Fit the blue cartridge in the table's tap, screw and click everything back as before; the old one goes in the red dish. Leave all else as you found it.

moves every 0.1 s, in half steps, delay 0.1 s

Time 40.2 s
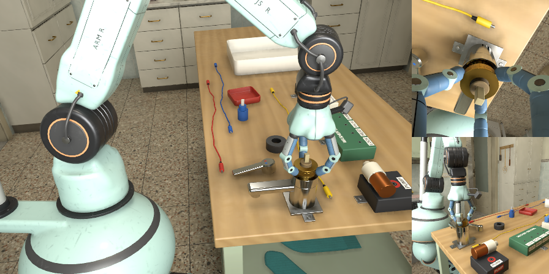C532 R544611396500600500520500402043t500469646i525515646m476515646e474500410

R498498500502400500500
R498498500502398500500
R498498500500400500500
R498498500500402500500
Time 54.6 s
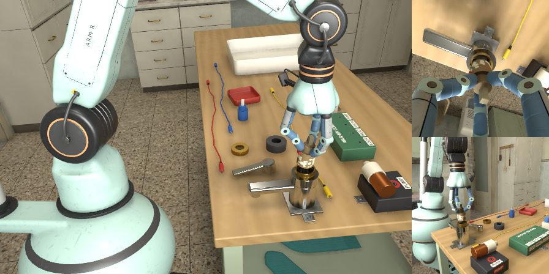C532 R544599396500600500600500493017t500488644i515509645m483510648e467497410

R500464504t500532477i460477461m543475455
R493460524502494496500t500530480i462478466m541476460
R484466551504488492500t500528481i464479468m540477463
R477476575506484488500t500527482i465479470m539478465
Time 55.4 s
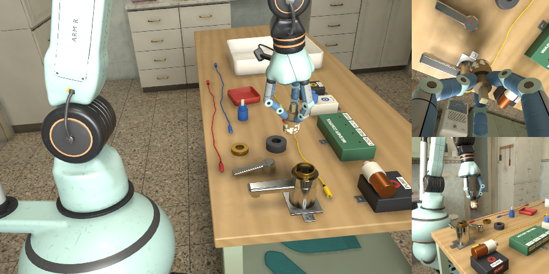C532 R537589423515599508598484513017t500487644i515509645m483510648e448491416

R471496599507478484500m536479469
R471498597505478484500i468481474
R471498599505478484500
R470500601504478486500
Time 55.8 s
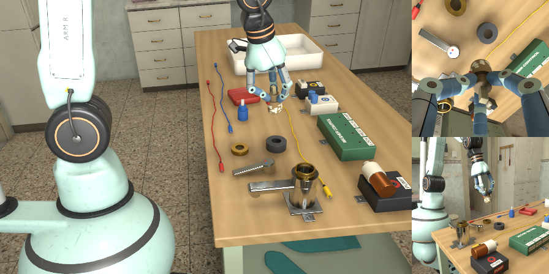C532 R530588445526596514591471529017t500487644i515509645m483510648e438490418

R473502599504476488500
R475506599504476490500
R473508599504478492500
R472510601504478494500
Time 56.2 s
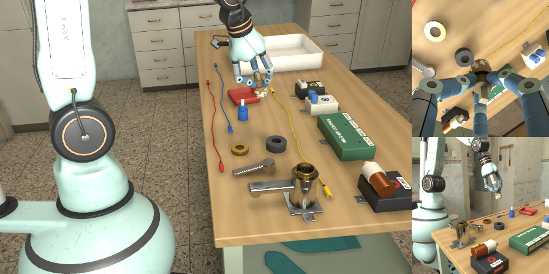C532 R525589464530593520584464541017t500487644i515509645m483510648e437490419

R475510599502478494500
R475512597502478496500
R473516599502476498500m536480470
R475518599502476498500
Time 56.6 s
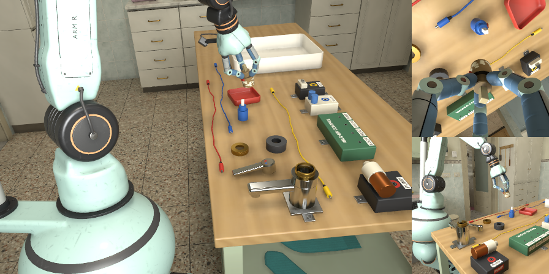C532 R518592489529592527573461556017t500487644i515509645m483510648e441492425

R477516597504478498500
R475516597504478498500
R475516593502478498500
R479514579502482498500
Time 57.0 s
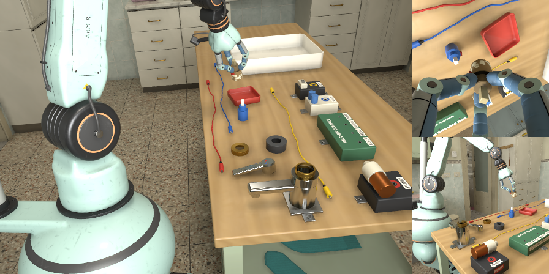C532 R512595511526591533562459567017t500487644i515509645m483510648e445496434

R486510556504486498500
R493506532
hold
hold
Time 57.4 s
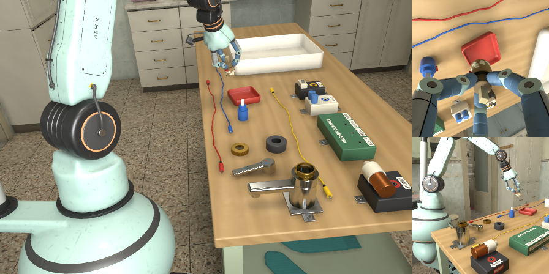C532 R510597519524590536557457570017t500487644i515509645m483510648e447498437

hold
R510510510494500504500
R523522525488500508500
R537536539482498513500
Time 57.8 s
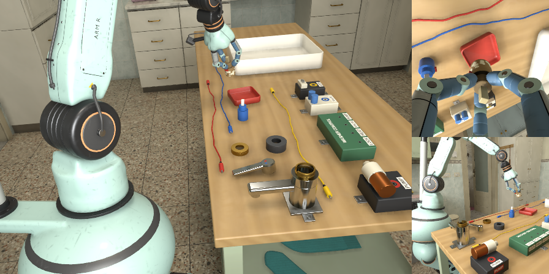C532 R512599521522592531558462572017t500487644i515509645m483510648e450501442

R544544548477498515500
R548550552473500517500
R544552550473500517500
R535560539477500517500
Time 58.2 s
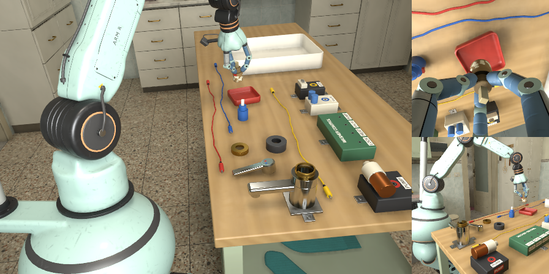C532 R520608530510598515561482577017t500487644i515509645m483510648e465519459

R525566527480500513500
R513558514486500510500
R504542506492500506500
R500528500
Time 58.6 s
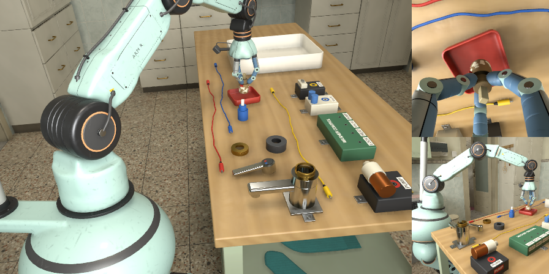C532 R525623535500600500562500578017t500487644i515509645m483510648e473536469

R500520500t500520489i475484483m529484480
R500514500t500507497i491494496m511494495
R498508500t500499500i500501500m499501500
Rt500497500i502502500m497502500
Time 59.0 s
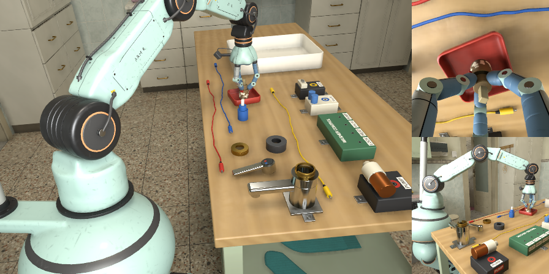C532 R524625535500600500562500578019t500486645i516509646m483510648e474536469

Rt500496499i503503500m495503500
Rt500489500i509505500m490506499
Rt500487501i511506501
Ri507504501m496502499
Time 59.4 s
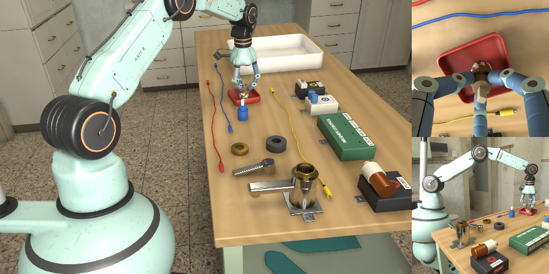C532 R524626535500600500562500578034t500477645i521512645m477513647e474537469

Rt500497501i501501501m501500500
R500490500t500501501m502499500
R500472500
R500448500i499499500
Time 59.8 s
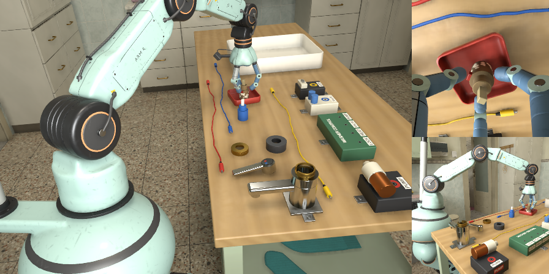C532 R524623535500600500562500578041t500472646i525515647m476514646e473536469

R500426498500502500500
R499426482500514500500
R495442458500534500500
R494464438498550500500
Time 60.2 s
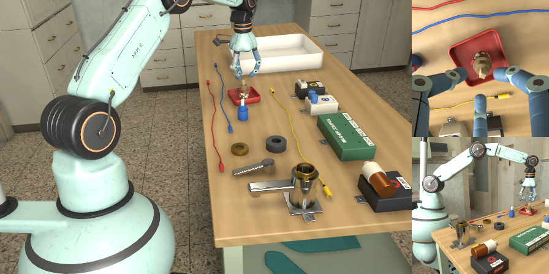C532 R524610532501600501568499573040t500472647i524514646m476514646e471527464

R494484430498556502500
R492496430500558502500
R493500428500558500500
R491500428498558500500
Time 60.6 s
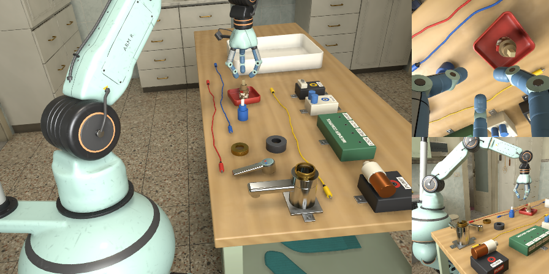C532 R523607516500600501593500537040t500472647i524514646m476514646e467515454

R492500430498556500500
R492510434498554500500
R494524442498546500500
R495534460500532500500
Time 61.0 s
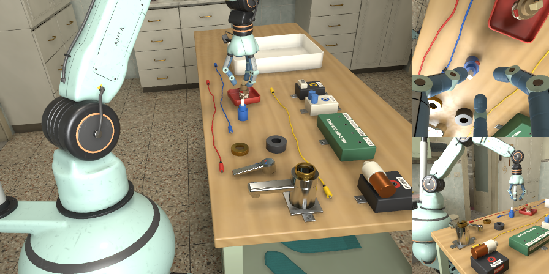C532 R521608501500600500600500496040t500472647i524514646m476514646e463508447

R499538482500514500500
R500530496
R500514502
hold
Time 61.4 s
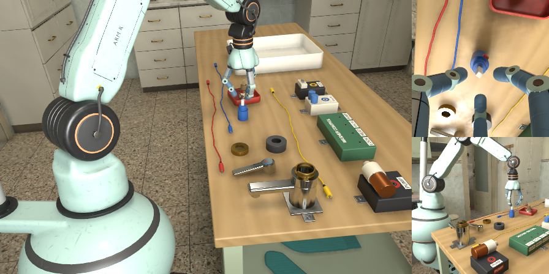C532 R521615498500600500599500486040t500472647i524514646m476514646e464509447

hold
hold
R498514500t500503499i496498499m504498499
R496530500t500511496i486492494m514492494
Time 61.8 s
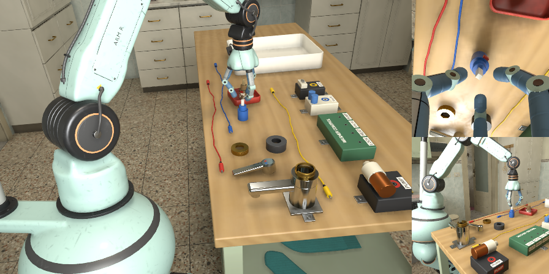C532 R520616498500600500599500486038t500473646i523514646m476514646e465509448

R498538502t500505499i494497498m506497498
R500538502t500510496i487493494m513492494
R500532500t500499502i502501503m498501503
R500522498t500499503i502501504m498501504
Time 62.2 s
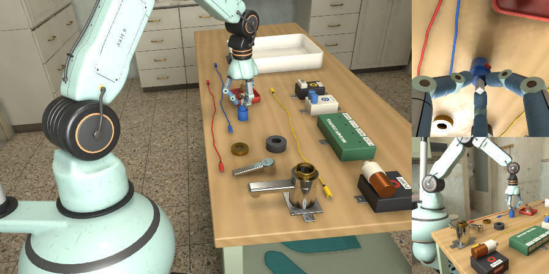C532 R520624498500600500599500486017t500481644i513508644m486508643e467512450

R500514500t500497502i503501503m497502503
R500512500t500502499i497498498m503498498
Rt500507498i493496497m507496497
Rt500507498i493496497m507496497
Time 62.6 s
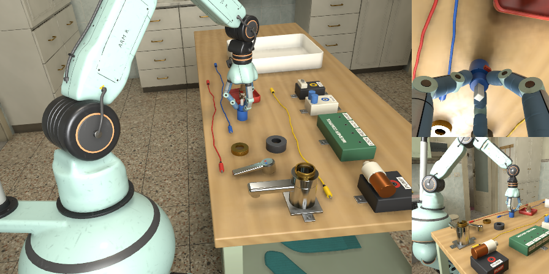C532 R520626498500600500599500486019t500481646i515509645m485509645e467513451

R500500500t500507498i492495497m508496497
Rt500507497i491494496m509495496
R500498500t500508497i490494495m510494496
R500478500t500509496i489493494m511493495
R500454500500498500500t500510496i488493494m511493494
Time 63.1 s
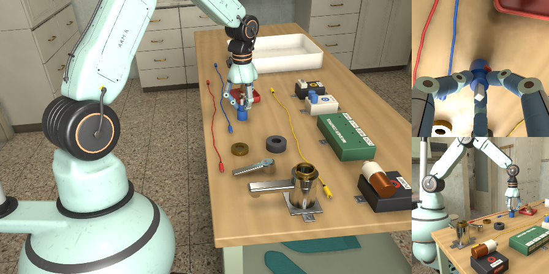C532 R520624498500600500599500486019t500481646i515509645m486508645e467512450

R500426500502488496500t500511495i487492493m512492493
R500408500506474494500i486492492m513492492
R500400498508464490500t500512494i485491491m514491491
R500402496510456486500t500513494i484491491m515491491
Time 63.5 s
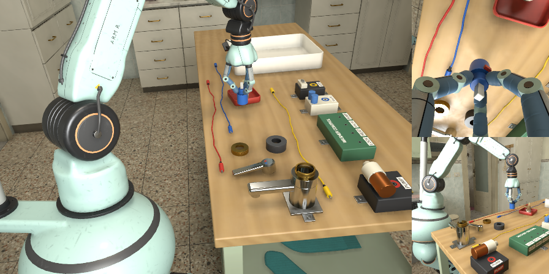C532 R520603498506600506599494508018t500481646i514508645m486508645e460504443

R500410486509452484500t500514493i483490490m516490491
R505426470505454484500t500515493i482489489m517490490
R512444444501456482500t500516492i481489488m518489489
R517462423499458482500
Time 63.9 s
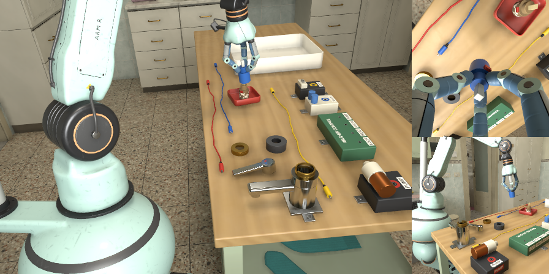C532 R522588489516598513589480541018t500481646i514508645m486508645e450496432

R521476407497458482500t500517491i480488487m520488487
R522486399493460480500t500518491i479487486
R522492397491460480500t500518490i478487485m521487486
R522494397491462484500t500519490i477486484m522487485
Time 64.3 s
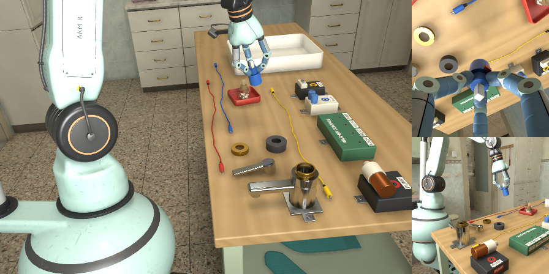C532 R527585467526596515569471567017t500482645i514508645m486508645e441491422

R524494397488462488500t500520489i476486483m523486484
R526496395486460490500t500521489i475485483m524486483
R526498397484462493500t500521488i475485481m525485482
R524500399484462499500t500522487i474484480m525485481
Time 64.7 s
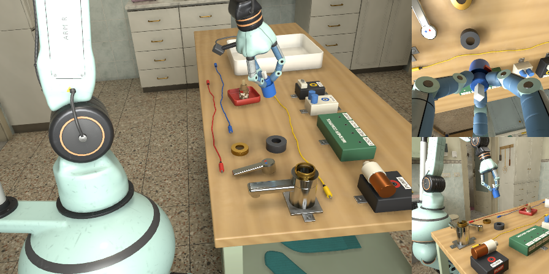C532 R532584446528595514547473584017t500482645i514508645m487508645e438490418

R524504401482462503500t500523487i473484480m526484480
R528506397482460507500i473483479m527484480
R528508397482460511500
R528508399483460515500
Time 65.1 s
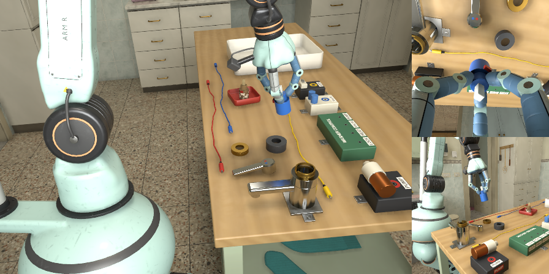C532 R538585421518598509517488598017t500482645i514508645m487508645e445491416

R526510399483460517500
R525512401485460517500
R525522409487462518500
R523536421489468516500
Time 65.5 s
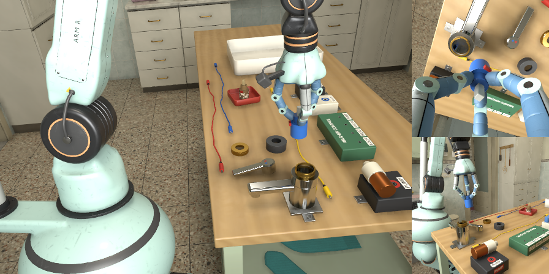C532 R543588402504600503492497600017t500482645i514508645m487508645e460494412

R514544452492482510500
R502542486
R498524502
hold
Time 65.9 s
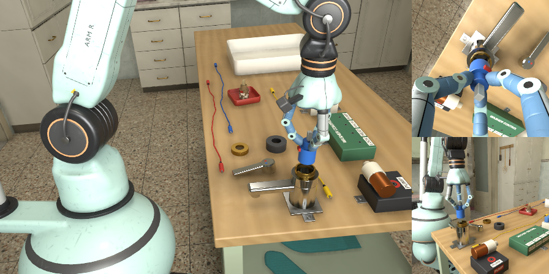C532 R544596396500600500484500599017t500482645i514508645m487508645e467497410

hold
hold
R500508502500502500500
R500518504500506500500
R502520502
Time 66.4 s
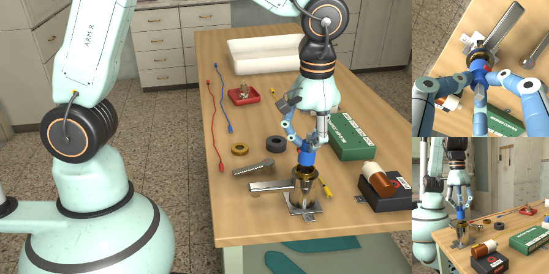C532 R544598396500600500485500599017t500482645i514508645m487508645e468497410

R502516502
R500514500
R500512500
R500512500
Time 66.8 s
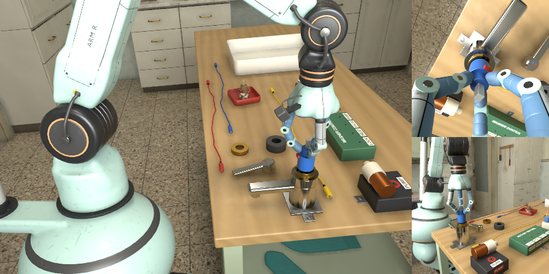C532 R544602396500600500487500599017t500482645i514508645m487508645e469498410

R500510500
R500508500
hold
hold
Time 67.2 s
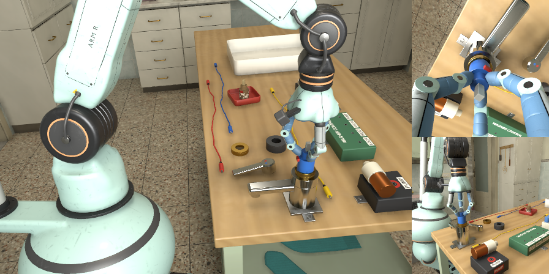C532 R544603396500600500486500599017t500482645i514508645m487508645e470498410

hold
R498512500
R498522500
R500526500
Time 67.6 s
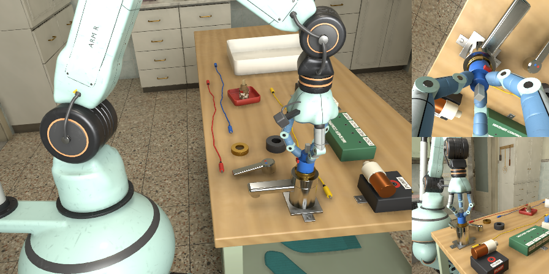C532 R544606396500600500487500599017t500482645i514508645m487508645e471499410

R500524500
R498520500
R498518500
R500518500
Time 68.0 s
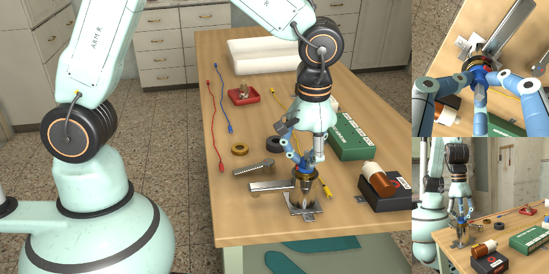C532 R544609396500600500486500599017t500482645i514508645m487508645e472499410

R500516498
R498510500
R498510500
hold
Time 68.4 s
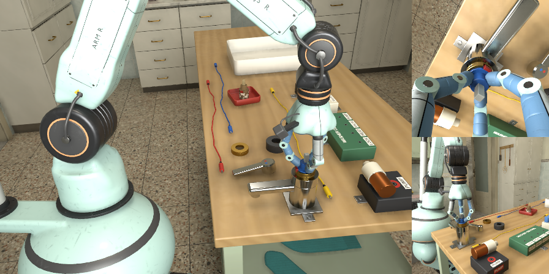C532 R544610396500600500486500599017t500482645i514508645m487508645e473500410

hold
R500504500t500512494i485490491m514491491
R500498500t500501500i499500500m501500500
R500480498t500498500i502501500m498501500
R498458500t500500499i500501500m500501500
R492436514500490500500t500498499i501500499m499501499
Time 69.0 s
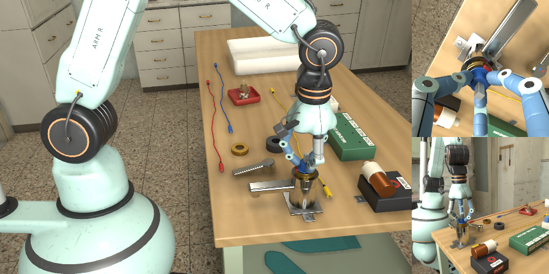C532 R544607396500600500486500599021t500480646i516510645m485509645e471499410

R483432531500476500500t500490501i509505501m490506501
R470456557500460500500t500482501i517509501m482510501
R457484577502444500500t500485501i516509501
R453500582502438502500m489506501
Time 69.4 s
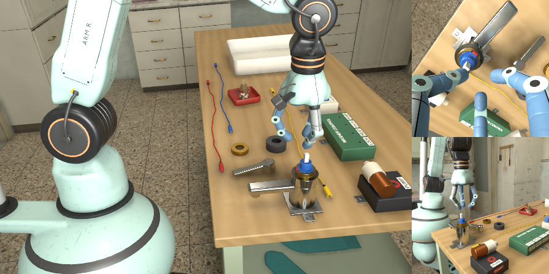C532 R539596406501600500464501593046t500467646i526515646m474516646e460495414

R453502586500436502500t500496500
R453500586500436500500
R453498584502436500500
R453500582502438502500
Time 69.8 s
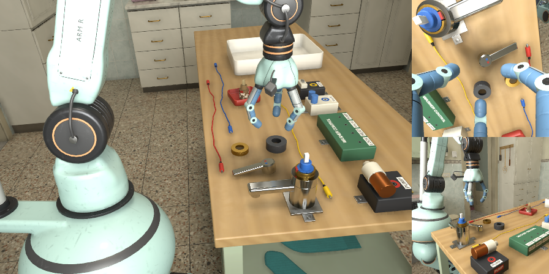C532 R527596427500600499420501560061t500461646i533519646m467520647e451493419

R453502586502436502500
R453506584502438500500
R455516580502442500500
R462546565502452502500
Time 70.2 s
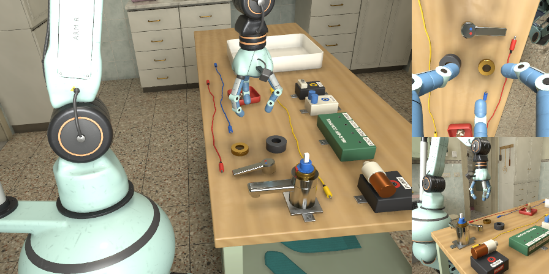C532 R517598445500600499402501517062t500461646i533519646m467520647e445492421

R474576545502466502500
R489592524502482500500
R498592506
R498574498
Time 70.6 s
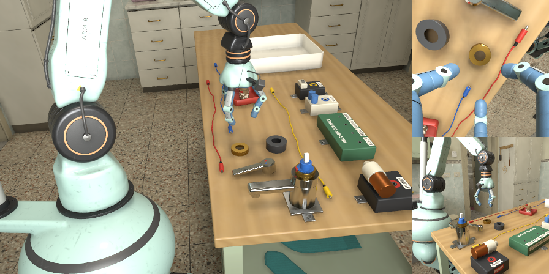C532 R513616452500600500400500501062t500461646i533519646m466520647e453496427

R498550498
R500524500
R500508500
R500502498500500500500
